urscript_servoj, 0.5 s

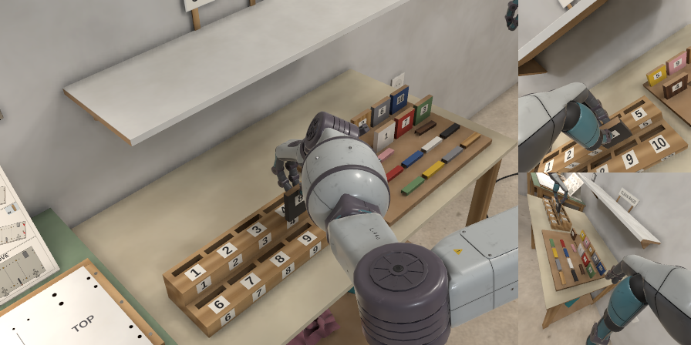R joints 11 62 39 118 88 -87 -19, 508 -531 1081, 0 0 -100, 83 55 1, 119, tips 21 -14 152, 30 130 154, 6 130 155. L joints 100 66 -87 113 51 -55 52, 722 299 948, 3 -1 -100, -99 12 -3, 10, tips 22 -42 153, 30 -72 155, 6 -73 155. Torso joints 472. Base. Camera 98 1066 1824, 53 -55 -64, -75 -66 -7
servoj([0.1854, 1.0873, 0.6857, 2.0512, 1.5374, -1.5262, -0.3398]) # right
rq_move(0) # right
set_thumb([0.021, -0.014, 0.152]) # right
set_index([0.030, 0.130, 0.154]) # right
set_middle([0.006, 0.130, 0.155]) # right
servoj([1.7409, 1.1581, -1.5180, 1.9804, 0.8972, -0.9668, 0.9029]) # left
rq_move(234) # left
set_thumb([0.022, -0.042, 0.153]) # left
set_index([0.030, -0.072, 0.155]) # left
set_middle([0.006, -0.073, 0.155]) # left
set_torso([0.472])
set_base([0.000, 0.000, 0.0000])

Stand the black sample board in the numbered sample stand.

servoj([0.1851, 1.0890, 0.6836, 2.0501, 1.5366, -1.5261, -0.3401]) # right
servoj([1.7306, 1.2638, -1.5367, 1.8670, 1.0200, -0.8181, 0.6947]) # left
rq_move(255) # left
set_thumb([0.024, -0.059, 0.147]) # left
set_index([0.029, -0.059, 0.151]) # left
set_middle([0.006, -0.068, 0.152]) # left
set_base([0.000, 0.000, -0.0001])
